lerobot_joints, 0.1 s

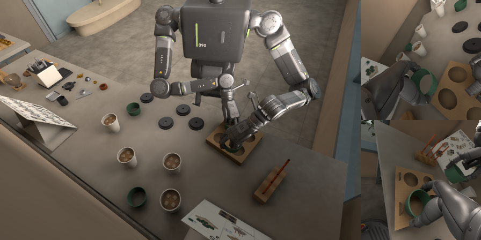R joints 50 -1 -97 109 14 -89 77, 258 157 67, 0 0 -100, 87 50 0, 88, tips 15 -5 124, 24 98 125, 6 98 126, -10 41 65, -21 39 59. L joints 31 41 -28 110 66 -79 -20, 429 173 150, 0 0 -100, -50 86 0, 71, tips 15 -5 124, 24 -91 125, 6 -91 126, -10 -41 65, -21 -39 58. Torso joints 386. Base. Camera 880 139 847, -58 -24 -78, -29 95 -9
{"right_j1.pos": 50.2, "right_j2.pos": -0.6, "right_j3.pos": -96.7, "right_j4.pos": 109.0, "right_j5.pos": 14.1, "right_j6.pos": -89.5, "right_j7.pos": 77.0, "right_grip.pos": 92, "right_thumb_x.pos": 15.1, "right_thumb_y.pos": -4.9, "right_thumb_z.pos": 124.1, "right_index_x.pos": 24.2, "right_index_y.pos": 98.2, "right_index_z.pos": 125.2, "right_middle_x.pos": 6.3, "right_middle_y.pos": 98.2, "right_middle_z.pos": 125.5, "right_ring_x.pos": -9.6, "right_ring_y.pos": 40.6, "right_ring_z.pos": 65.2, "right_little_x.pos": -21.2, "right_little_y.pos": 39.3, "right_little_z.pos": 58.8, "left_j1.pos": 30.8, "left_j2.pos": 40.8, "left_j3.pos": -28.5, "left_j4.pos": 110.1, "left_j5.pos": 66.5, "left_j6.pos": -78.6, "left_j7.pos": -20.5, "left_grip.pos": 74, "left_thumb_x.pos": 15.1, "left_thumb_y.pos": -4.7, "left_thumb_z.pos": 124.2, "left_index_x.pos": 23.7, "left_index_y.pos": -91.3, "left_index_z.pos": 125.2, "left_middle_x.pos": 6.3, "left_middle_y.pos": -90.9, "left_middle_z.pos": 125.5, "left_ring_x.pos": -9.6, "left_ring_y.pos": -40.6, "left_ring_z.pos": 64.6, "left_little_x.pos": -20.9, "left_little_y.pos": -39.1, "left_little_z.pos": 58.4, "t1.pos": 386.0, "forward.pos": 0.0, "left.pos": 0.0, "turn_left.pos": 0.0}

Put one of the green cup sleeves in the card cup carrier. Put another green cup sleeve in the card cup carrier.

{"right_j1.pos": 50.8, "right_j2.pos": -0.8, "right_j3.pos": -95.8, "right_j4.pos": 110.1, "right_j5.pos": 14.9, "right_j6.pos": -90.9, "right_j7.pos": 76.6, "right_grip.pos": 92, "right_thumb_x.pos": 15.2, "right_thumb_y.pos": -5.0, "right_thumb_z.pos": 124.2, "right_index_x.pos": 24.2, "right_index_y.pos": 98.2, "right_index_z.pos": 125.2, "right_middle_x.pos": 6.3, "right_middle_y.pos": 98.6, "right_middle_z.pos": 125.5, "right_ring_x.pos": -9.7, "right_ring_y.pos": 40.6, "right_ring_z.pos": 65.5, "right_little_x.pos": -21.0, "right_little_y.pos": 39.4, "right_little_z.pos": 58.9, "left_j1.pos": 30.8, "left_j2.pos": 40.8, "left_j3.pos": -28.5, "left_j4.pos": 110.1, "left_j5.pos": 66.5, "left_j6.pos": -78.6, "left_j7.pos": -20.5, "left_grip.pos": 72, "left_thumb_x.pos": 15.2, "left_thumb_y.pos": -6.9, "left_thumb_z.pos": 124.5, "left_index_x.pos": 23.6, "left_index_y.pos": -90.0, "left_index_z.pos": 125.4, "left_middle_x.pos": 6.3, "left_middle_y.pos": -90.5, "left_middle_z.pos": 125.6, "left_ring_x.pos": -9.7, "left_ring_y.pos": -40.7, "left_ring_z.pos": 63.6, "left_little_x.pos": -20.7, "left_little_y.pos": -39.1, "left_little_z.pos": 58.6, "t1.pos": 386.0, "forward.pos": 0.1, "left.pos": 0.0, "turn_left.pos": 0.0}
